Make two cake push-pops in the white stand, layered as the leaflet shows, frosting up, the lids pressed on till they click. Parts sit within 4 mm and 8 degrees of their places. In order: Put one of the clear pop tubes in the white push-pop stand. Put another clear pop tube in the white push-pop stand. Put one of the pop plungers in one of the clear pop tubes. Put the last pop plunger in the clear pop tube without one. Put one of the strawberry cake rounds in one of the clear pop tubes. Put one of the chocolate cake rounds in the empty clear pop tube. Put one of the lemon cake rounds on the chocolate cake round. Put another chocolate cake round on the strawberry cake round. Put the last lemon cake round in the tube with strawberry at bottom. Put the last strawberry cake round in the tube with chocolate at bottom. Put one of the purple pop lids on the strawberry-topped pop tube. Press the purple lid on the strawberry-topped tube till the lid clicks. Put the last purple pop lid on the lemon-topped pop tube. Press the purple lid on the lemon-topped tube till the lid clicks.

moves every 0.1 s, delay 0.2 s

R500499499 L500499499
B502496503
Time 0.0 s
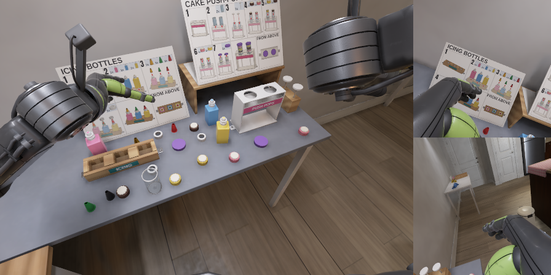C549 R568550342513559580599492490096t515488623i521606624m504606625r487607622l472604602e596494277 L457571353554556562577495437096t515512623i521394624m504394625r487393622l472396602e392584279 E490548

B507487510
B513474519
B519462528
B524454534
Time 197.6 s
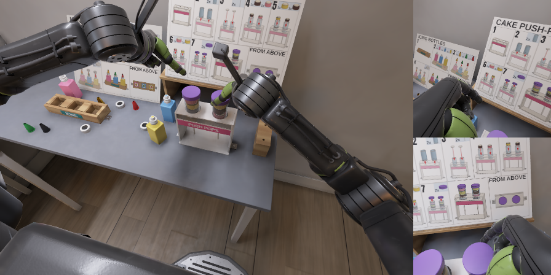C553 R508594362448576539560500580038t515510624i515583626m506545563r490541556l478541551e577593286 L480573368554579530549500413046t515495625i515412625m506456574r490460566l479460559e395555311 E515552

Ri500501500m500500506l500500503
Rm500501504l500500503
Rm500501503r500500502l500500502
hold
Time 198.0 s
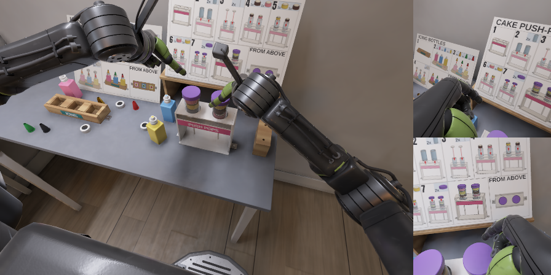C553 R508594362448576539560500580047t515504624i515589626m506543572r490540564l478540557e577593286 L480573368554579530549500413046t515495625i515412625m506456574r490460566l479460559e395555311 E515552

Rr500500501
R501498498t500506500i500496500r500500501l501499501
R501491499t500512500i500490500
R501485499t500512500i500490500
R500486499t500511500i500490500
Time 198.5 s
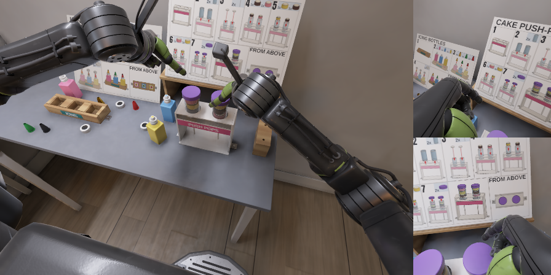C553 R508592362448576539560500580040t515509624i515585626m506543574r490540566l479539559e577593286 L480573368554579530549500413046t515495625i515412625m506456574r490460566l479460559e395555311 E515552

R500490499t500509500i500488500
Rt500509500i500487500
Rt500509500i500488500
R501500498t500508500
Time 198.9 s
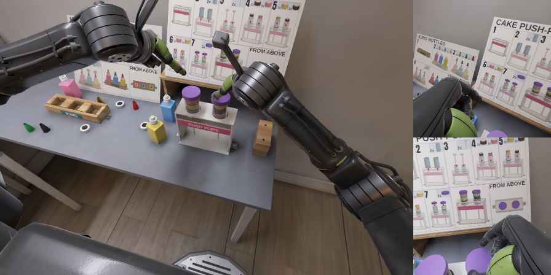C553 R508588362448576539560500580020t515522624i515571626m506543574r490540566l479539559e576591287 L480573368554579530549500413046t515495625i515412625m506456574r490460566l479460559e395555311 E515552

Rt501504499i501492498
R501500499t501517495i503480493m500500498r500500497l500501498
R501500499t501503499i501495499m499500500r500500499l500500501
R501501498t501511497i502491497m500500498r500500498l500500499
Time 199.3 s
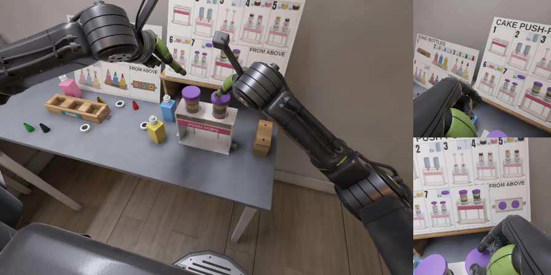C553 R508589362448576539560500580004t515531623i516558624m506543574r490540566l479539559e576591287 L480573368554579530549500413046t515495625i515412625m506456574r490460566l479460559e395555311 E515552

Rt499493503i498512504m500500501r500500502l500500501
Rl500500501
R501499499
R501500499m500500501
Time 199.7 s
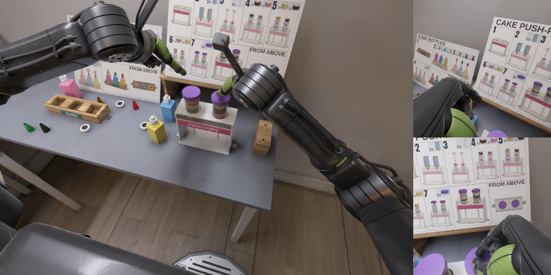C553 R508589362448576539560500580003t515533624i516560625m506543574r490540566l478539559e576592287 L480573368554579530549500413046t515495625i515412625m506456574r490460566l479460559e395555311 E515552

Rt500499500
R502500498
R502500498
R501503499
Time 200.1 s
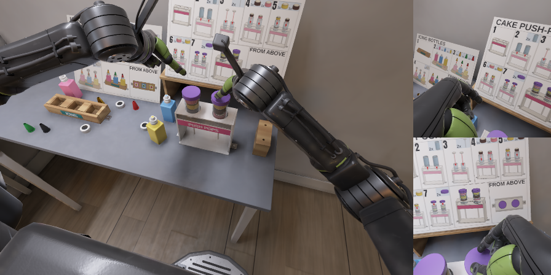C553 R508590362448576539560500580008t515530625i515563626m506543574r490540566l478539560e577592287 L480573368554579530549500413046t515495625i515412625m506456574r490460566l479460559e395555311 E515552

R500506499
R500506498
R500508498
R500510499
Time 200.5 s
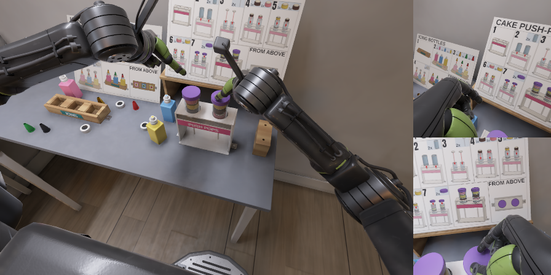C553 R509591362448576540560499580008t516530624i516563626m506544575r490540566l478539560e577593286 L480573368554579530549500413046t515495625i515412625m506456574r490460566l479460559e395555311 E515552

R500511499e502501499
R500513499
R500514499t498500500
R499514499t497500500i498501500
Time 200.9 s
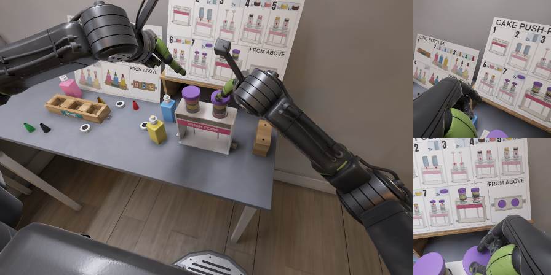C553 R509591362447575540560499580008t517530624i516563626m506543574r490540566l478539560e578593287 L480573369554579530549500413046t515495625i515412625m506456574r490460566l479460559e395555312 E515552

Ri498502500
Rt496500500
Ri498502500
R499512499t495494500i497508500
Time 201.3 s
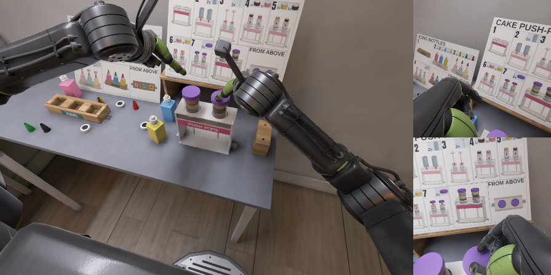C553 R509591362447575541560498580008t517530624i516563625m506543574r490540566l478539560e578593287 L480573369554579530549500413046t515495625i515412625m506456574r490460566l479460559e395555312 E515552

R500503499t495479499i497523499
R501494499t495468498i497534498
R501493499t495466497i497536497
R500494498t500484499i500517498
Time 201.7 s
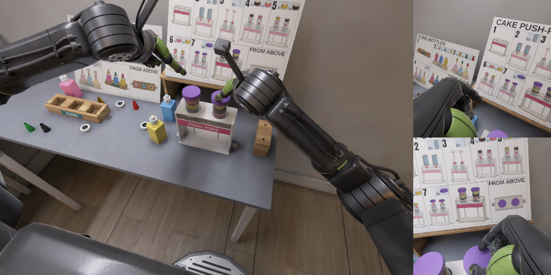C553 R509591362448576539560500580033t513514624i513581625m506543574r490540566l478539560e577592287 L480573368554579530549500413046t515495625i515412625m506456574r490460566l479460559e395555311 E515552

Rt502501501i502497501
Rt503508502i502490503
hold
Ri501496501
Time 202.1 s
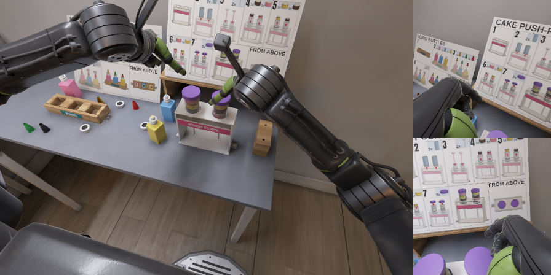C553 R509589361448576539560500580051t514502624i514593624m506543574r490540566l478539560e577591287 L480573368554579530549500413046t515495625i515412625m506456574r490460566l479460559e395555311 E515552

hold
R500498499
hold
hold
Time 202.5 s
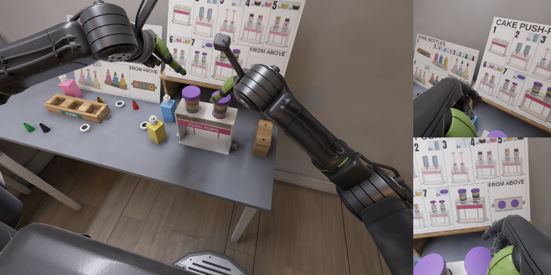C553 R508589361448576539560500580046t515505624i515589625m506543574r490540566l478539560e577591287 L480573368554579530549500413046t515495625i515412625m506456574r490460566l479460559e395555311 E515552

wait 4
R501503499
R501508499
R501510498
R500509498
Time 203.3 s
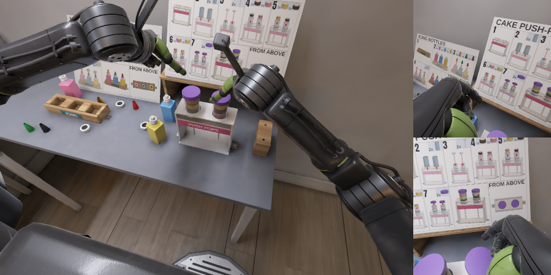C553 R508590362448576539560500580046t515505624i515589625m506543574r490540566l478539560e577592286 L480573368554579530549500413046t515495625i515412625m506456574r490460566l479460559e395555311 E515552

R500505498
hold
hold
Rt500505500i500494500
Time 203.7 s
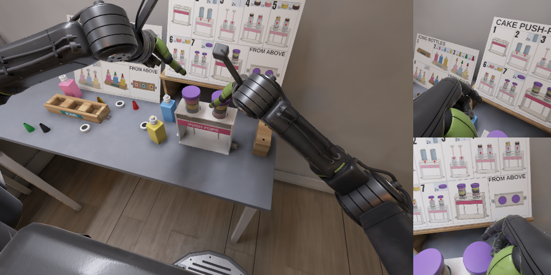C553 R508594361448576539560500580046t515505624i515589625m506543574r490540566l478539560e577594285 L480573368554579530549500413046t515495625i515412625m506456574r490460566l479460559e395555311 E515552

hold
Rt500505500i500494500
Rt500504500i500495500
Rt500504500i500495500
Rt500504500i500495500
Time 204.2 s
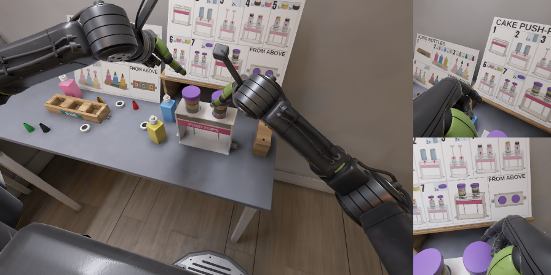C553 R508594361448576539560500580038t515510624i515583625m506543574r490540566l478539560e577594285 L480573368554579530549500413046t515495625i515412625m506456574r490460566l479460559e395555311 E515552

Rt500504500i500495500
Rt500501500i500498500
Rt501507500i501493500m500500498r500500498l501500499
Rt501512499i501488499m500500497r500500497l501500497
Rt501515498i501486498m500500497
Rt501516498i501485497m500500497r500500497l501500497
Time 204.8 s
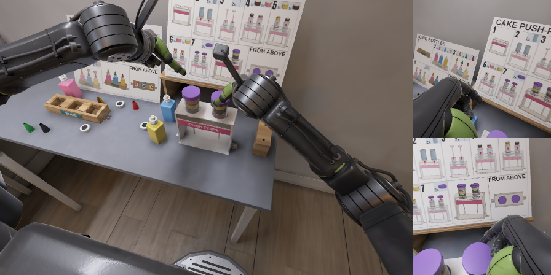C553 R508594361448576539560500580033t515513624i515578626m506544574r490540566l479539559e577594285 L480573368554579530549500413046t515495625i515412625m506456574r490460566l479460559e395555311 E515552

Ri501484497m500500497r500500497l501501497
Rm500500497
Rm500500497r500500497l500500498
Ri502485498m500500497r500500497l500500498
R501497499
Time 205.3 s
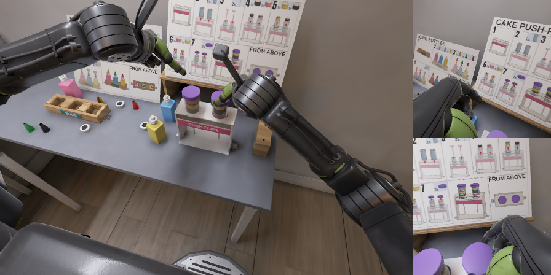C553 R508594361448576539560500580032t515514624i515578625m506544568r490540561l479540555e577594285 L480573368554579530549500413046t515495625i515412625m506456574r490460566l479460559e395555311 E515552

R501494499m500500497r500501497l500501498
R500493499
R500494499
R501496499m500501498r500501499l500501499
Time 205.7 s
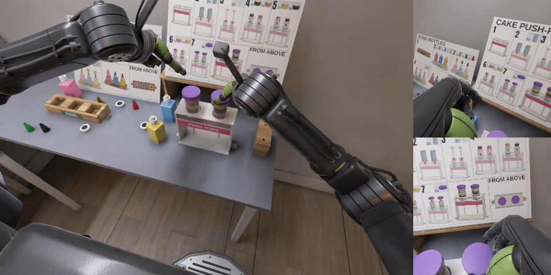C553 R508592362448576539560500580032t515514624i515578625m506544565r490541557l479540552e577593286 L480573368554579530549500413046t515495625i515412625m506456574r490460566l479460559e395555311 E515552

hold
R501498498
Rr499501499
hold
hold
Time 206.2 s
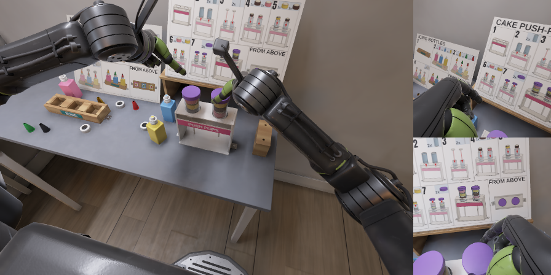C553 R508592361448576539560500580032t515514624i515578625m506545563r490542556l478541551e577593286 L480573368554579530549500413046t515495625i515412625m506456574r490460566l479460559e395555311 E515552

R501501499
R501503499
R501505498
R501504498
hold
